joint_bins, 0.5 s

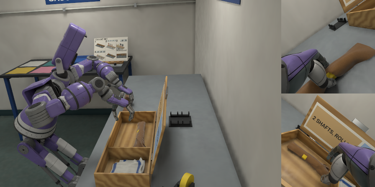R joints 138 74 -91 121 -106 72 -135, 510 -269 1033, 5 0 -100, 100 8 5, 52, tips 15 13 124, 21 80 125, 4 80 126, -12 80 122. L joints 135 82 -117 135 51 -55 63, 444 253 883, 0 -6 -100, -100 8 0, 29, tips 19 -19 125, 20 -64 127, 4 -60 127, -13 -59 123. Torso joints 367. Base. Camera 745 -1437 1628, -11 92 -37, 99 9 -6

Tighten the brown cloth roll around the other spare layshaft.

128 128 128 128 128 128 128 137 128 128 128 128 128 128 128 128 128 128 128 128 125 127 127 127 124 130 130 36 128 128 128 128 128 128 128 128 128 128 128 128 128 128 128 128
